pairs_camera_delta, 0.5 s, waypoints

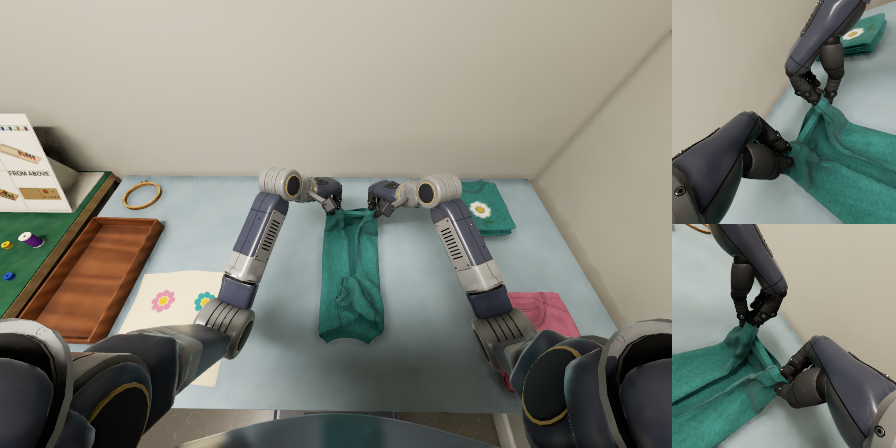R 108 -34 716, -14 55 83, -52 -75 41, 0, tips 13 39 124, 17 52 126, 3 52 126, -13 47 121, -28 49 109. L -7 -42 718, 14 56 82, -59 71 -38, 0, tips 15 -41 125, 21 -53 126, 3 -52 126, -12 -47 122, -28 -49 109. Base. Head 0 55. Camera 680, 0 -57 -82

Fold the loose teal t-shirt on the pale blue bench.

R: position x=-3 y=+41 z=-55 rotation rx=+3.2 ry=-2.1 rz=+0.5 thumb thumb_x=+6 thumb_y=+32 thumb_z=-16 index index_x=+2 index_y=-22 index_z=-10 middle middle_x=+1 middle_y=-10 middle_z=-5 ring ring_x=+0 ring_y=+0 ring_z=+0 little little_x=+0 little_y=+0 little_z=+0 | L: position x=-2 y=+43 z=-56 rotation rx=+3.4 ry=+2.0 rz=-1.5 grip=+1 thumb thumb_x=+5 thumb_y=-34 thumb_z=-18 index index_x=-2 index_y=+22 index_z=-10 middle middle_x=+1 middle_y=+10 middle_z=-5 ring ring_x=+0 ring_y=-1 ring_z=+0 little little_x=+0 little_y=+0 little_z=+0 | base forward=+0 left=+0 turn_left=+0.0
